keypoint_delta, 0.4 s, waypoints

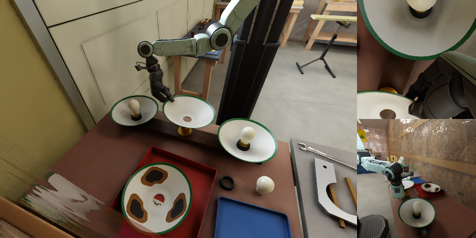R -45 491 651, 71 45 -54, -36 89 26, 0, tips 16 46 148, 31 61 150, 6 62 150, -14 52 67. Base. Camera 1460, 0 69 73, 100 1 0

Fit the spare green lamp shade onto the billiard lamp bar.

R546521544437486437441495444t505537481i496487495m500482490r500500500 B500500500
